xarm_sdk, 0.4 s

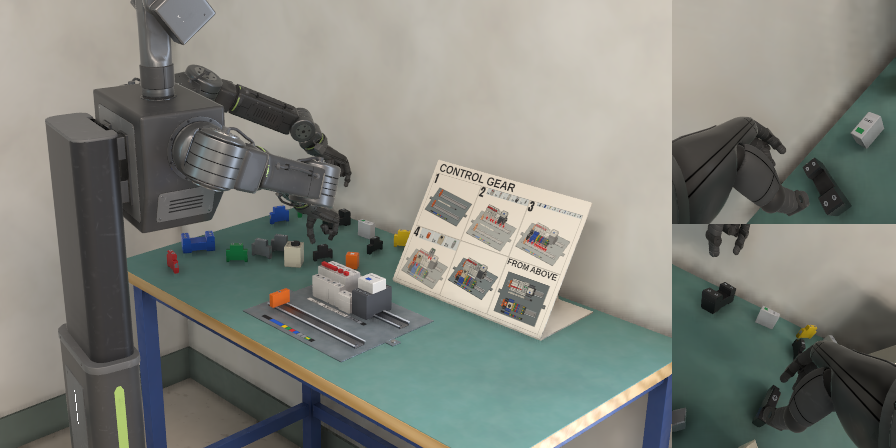R 524 197 54, 2 18 -98, 99 -10 0, 21, tips 13 16 104, 13 63 105, 5 37 63, -8 34 55, -17 33 50. L 673 378 112, 0 0 -100, -100 -4 0, 34, tips 13 -7 104, 13 -71 106, 5 -36 62, -9 -34 55, -18 -33 50. Base. Camera -639 -1828 973, 48 80 -35, 86 -51 -1
right.set_servo_cartesian([524.4, 197.2, 53.9, 179.9, -10.2, 84.0])
right.set_gripper_position(224)
right.move_thumb(12.6, 15.8, 104.5)
right.move_index(12.9, 62.6, 105.1)
right.move_middle(5.3, 36.6, 62.8)
right.move_ring(-8.0, 34.1, 55.3)
right.move_little(-17.5, 32.7, 49.9)
left.set_servo_cartesian([673.1, 378.3, 112.0, -179.9, 0.0, -87.7])
left.set_gripper_position(354)
left.move_thumb(12.8, -7.4, 104.3)
left.move_index(12.6, -70.7, 105.6)
left.move_middle(5.1, -36.4, 62.3)
left.move_ring(-8.5, -33.6, 55.4)
left.move_little(-17.7, -33.2, 49.6)
base.move(0.0, 0.0, 0.0)

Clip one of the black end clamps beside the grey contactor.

right.set_servo_cartesian([525.0, 195.2, 53.7, 179.8, -10.2, 84.1])
right.move_thumb(12.7, 15.6, 104.6)
right.move_index(13.0, 62.2, 105.3)
right.move_middle(5.2, 36.4, 63.2)
right.move_ring(-8.1, 34.1, 55.0)
right.move_little(-18.1, 32.7, 49.1)
left.set_servo_cartesian([673.0, 375.1, 112.5, -179.9, 0.0, -87.7])
left.set_gripper_position(358)
left.move_thumb(12.7, -7.2, 104.0)
left.move_index(12.6, -70.8, 105.6)
left.move_middle(5.1, -36.4, 62.4)
left.move_little(-18.3, -33.2, 49.1)
base.move(0.2, 0.0, 0.0)
